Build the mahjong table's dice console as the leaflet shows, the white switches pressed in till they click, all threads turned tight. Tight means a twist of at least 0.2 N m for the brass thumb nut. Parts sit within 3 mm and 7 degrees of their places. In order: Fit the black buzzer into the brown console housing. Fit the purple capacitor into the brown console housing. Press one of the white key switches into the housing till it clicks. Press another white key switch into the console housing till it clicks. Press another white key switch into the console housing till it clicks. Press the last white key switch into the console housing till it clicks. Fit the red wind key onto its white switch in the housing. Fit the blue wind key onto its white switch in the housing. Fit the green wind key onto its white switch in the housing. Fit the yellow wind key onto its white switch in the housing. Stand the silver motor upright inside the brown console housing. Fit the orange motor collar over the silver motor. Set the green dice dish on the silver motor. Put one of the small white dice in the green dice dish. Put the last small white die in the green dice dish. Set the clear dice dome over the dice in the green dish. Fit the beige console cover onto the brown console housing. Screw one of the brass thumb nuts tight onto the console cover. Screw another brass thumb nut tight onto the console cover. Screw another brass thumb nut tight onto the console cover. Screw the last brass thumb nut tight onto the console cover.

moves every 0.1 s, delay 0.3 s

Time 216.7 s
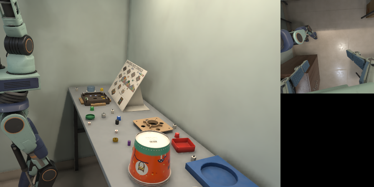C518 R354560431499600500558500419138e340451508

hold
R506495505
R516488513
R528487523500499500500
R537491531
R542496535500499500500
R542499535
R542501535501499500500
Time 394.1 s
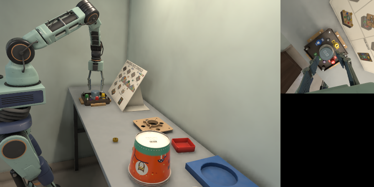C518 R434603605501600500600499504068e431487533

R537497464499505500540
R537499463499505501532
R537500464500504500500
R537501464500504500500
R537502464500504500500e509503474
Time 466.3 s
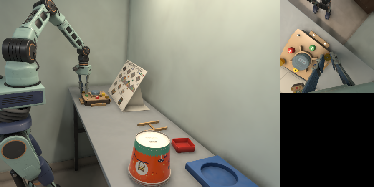C518 R406616618500600500403500525024e366487566

hold
hold
hold
R501500500500498500512
hold
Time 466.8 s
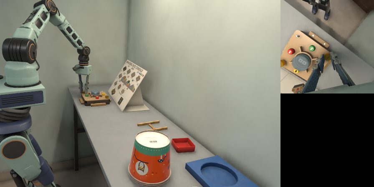C518 R406616618500600499403500525024e367487566

R499501500500499500500
R498501500
R500501500500489500500
R503501500500467499500
R503501501500455499500
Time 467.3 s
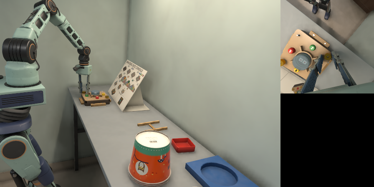C518 R406616618500600500402500522036e367487566

R502500500500457499500
R500500500500467500500
R500500500500477500500
R500500500500486500479
R499500500500494500500
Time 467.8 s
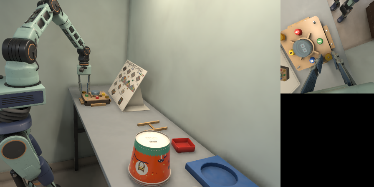C518 R407616618501600500409501459036e373485565

hold
R501500501500500500500
hold
hold
hold
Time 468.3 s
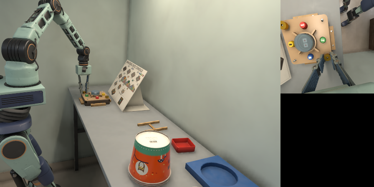C518 R406616618501600500415501448024e374485564

hold
R503500501501508500500
R503500501501515500500
R503500500500519499500
R503500500500520499500
R503500501500520499500
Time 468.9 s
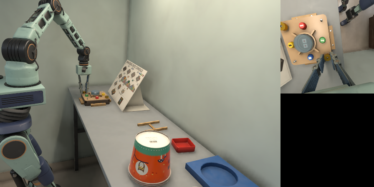C518 R406616618500600500409500458024e374485565

R504500500500520499500
R504500500501520499500
R504500501501520498500
R504499501500514498500
hold
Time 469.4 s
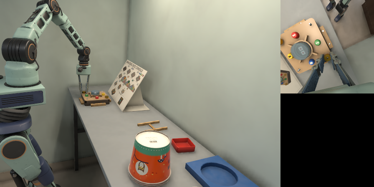C518 R406617618500600500401500488025e371486565

hold
R500500500500500500500
hold
hold
hold
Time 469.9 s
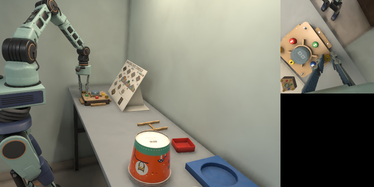C518 R406617618500600499400500495025e369486566

R501500500500500500510
R501500500500500500507
hold
hold
hold
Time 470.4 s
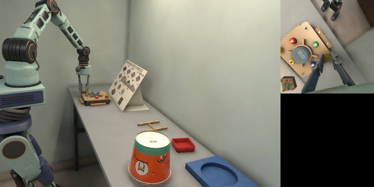C518 R406616618500600499400500495032e369486566

R501492501501502499500
R503481501
R503473501
R502472500
R500476500499501500500
R500483500
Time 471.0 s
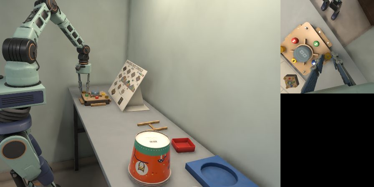C518 R407611618501600501400501497032e368482563

R500491500500500500500
R500497500
hold
hold
hold
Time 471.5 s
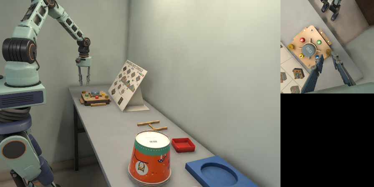C518 R407602618501600500400501497032e367478560

B499497500
B498493500
B498489500
B497486500
B496483500
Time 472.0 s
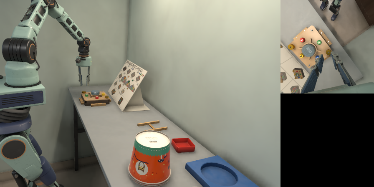C518 R407602617501600500400501497032e367479559

B495479500
B495476500
B494473500
B494470500
B493468500
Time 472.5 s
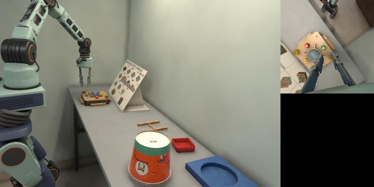C518 R412602606501600500400501497032e371479550

B493466500
B492465500
B492463500
B491462500
B491462500
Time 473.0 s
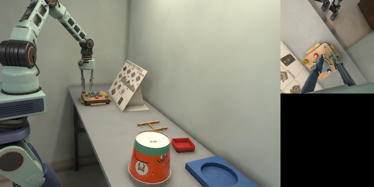C518 R420602589501600500400501497032e379478533

B491461500
B492461500
B492462500
B492463500
B492465500
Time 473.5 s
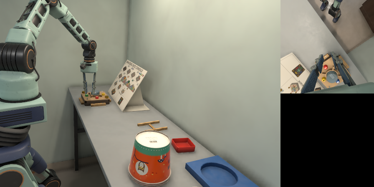C518 R427602571501600500400501497032e387478513

B493466500
B493468500
B493471500
B494473500
B495476500
